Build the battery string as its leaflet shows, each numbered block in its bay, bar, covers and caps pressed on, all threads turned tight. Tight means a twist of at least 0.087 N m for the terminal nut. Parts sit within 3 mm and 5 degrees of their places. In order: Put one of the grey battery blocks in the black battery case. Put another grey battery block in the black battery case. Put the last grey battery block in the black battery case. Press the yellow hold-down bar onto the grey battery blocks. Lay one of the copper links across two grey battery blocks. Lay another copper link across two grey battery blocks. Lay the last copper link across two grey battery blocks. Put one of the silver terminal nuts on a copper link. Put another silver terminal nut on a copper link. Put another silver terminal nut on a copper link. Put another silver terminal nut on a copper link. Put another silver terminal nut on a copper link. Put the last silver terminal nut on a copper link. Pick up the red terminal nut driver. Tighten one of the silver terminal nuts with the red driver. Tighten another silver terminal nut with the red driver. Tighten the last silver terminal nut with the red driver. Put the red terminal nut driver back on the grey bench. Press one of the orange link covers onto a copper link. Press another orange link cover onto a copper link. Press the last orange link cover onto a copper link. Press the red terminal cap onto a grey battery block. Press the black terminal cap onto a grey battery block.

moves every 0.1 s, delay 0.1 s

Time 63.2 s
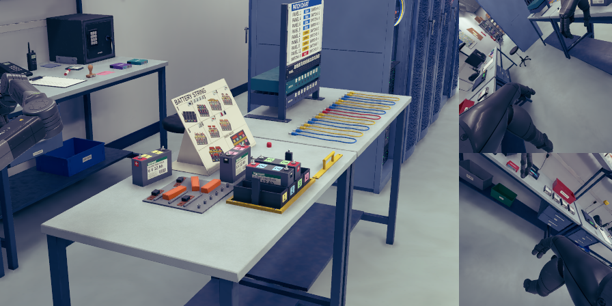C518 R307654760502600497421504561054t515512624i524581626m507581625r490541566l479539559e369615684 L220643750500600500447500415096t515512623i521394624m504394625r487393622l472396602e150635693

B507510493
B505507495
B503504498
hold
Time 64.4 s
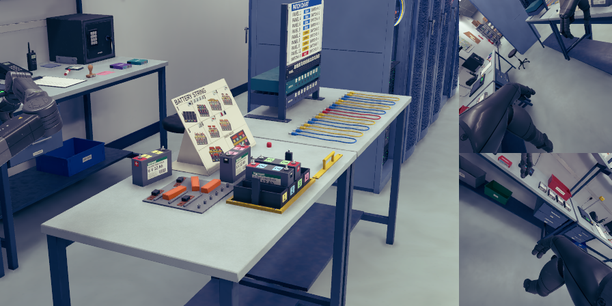C518 R310654768502600497424504564054t515512624i524581626m507581625r490541566l479539559e367615690 L222643761500600500444500417096t515512623i521394624m504394625r487393622l472396602e149635708

B534517472
B539520468
B544522465
B549524461
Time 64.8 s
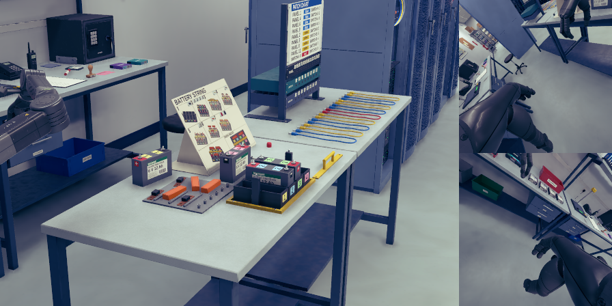C518 R320654781502600497429504571054t515512624i524581626m507581625r490541566l479539559e370615697 L232643782500600500437500423096t515512623i521394624m504394625r487393622l472396602e154635733

B553525457
B556527454
B560529452
B563530449
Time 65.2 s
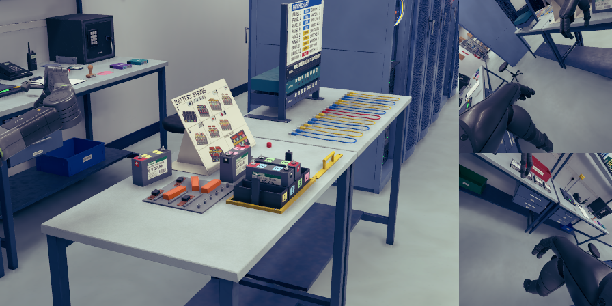C518 R338654799502600496439504579054t515512624i524581626m507581625r490541566l479539559e377615708 L251643811500600500427500431096t515512623i521394624m504394625r487393622l472396602e167635771

B564530449
B567532447
B567532447
B568532446
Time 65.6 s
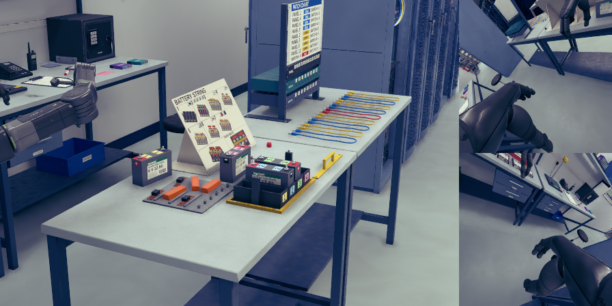C518 R362654817501600496452504588054t515512624i524581626m507581625r490541566l479539559e387615721 L278643842500600500418500443096t515512623i521394624m504394625r487393622l472396602e188635815

B568532446
B566531447
B565530448
B564530448
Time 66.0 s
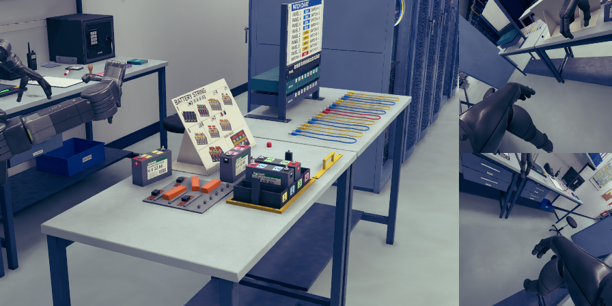C518 R390654832500600496466504594054t515512624i524581626m507581625r490541566l479539559e399615733 L311643870500600500410500457096t515512623i521394624m504394625r487393622l472396602e218635857

B561529451
B558528453
B554527456
B551525459
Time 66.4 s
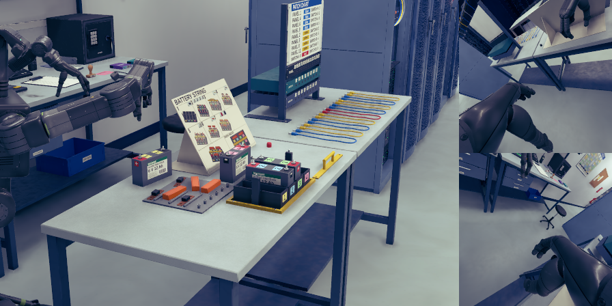C518 R417654840499600496480504598054t515512624i524581626m507581625r490541566l479539559e411615742 L344643889500600500404500471096t515512623i521394624m504394625r487393622l472396602e251635891

B546522463
B542521467
B536518471
B531516475
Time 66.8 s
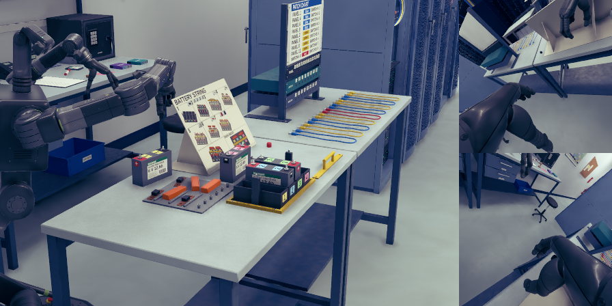C518 R437654844499600496491504600054t515512624i524581626m507581625r490541566l479539559e422615747 L370643901500600500402500481096t515512623i521394624m504394625r487393622l472396602e279635914

B525513479
B520510483
B514507489
B507504494
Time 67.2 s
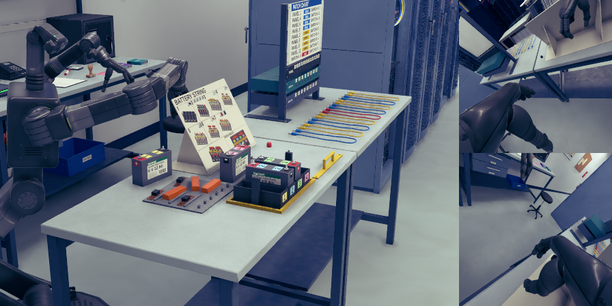C518 R448654846499600496497504600054t515512624i524581626m507581625r490541566l479539559e428615749 L385643906500600500401500487096t515512623i521394624m504394625r487393622l472396602e296635925

hold
hold
hold
hold
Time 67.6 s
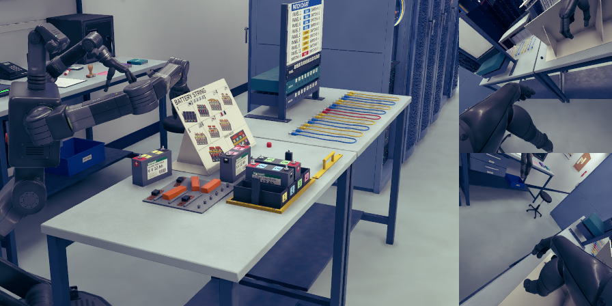C518 R449654845499600496497504600054t515512624i524581626m507581625r490541566l479539559e429615750 L386643906500600500401500487096t515512623i521394624m504394625r487393622l472396602e299635927

hold
R500499499t500501500i497512500m497514500r500498504l501499504 L500499499
Ri497506501m497516501r499501508l501501507
Ri497505501m498517500r498502509l499501507
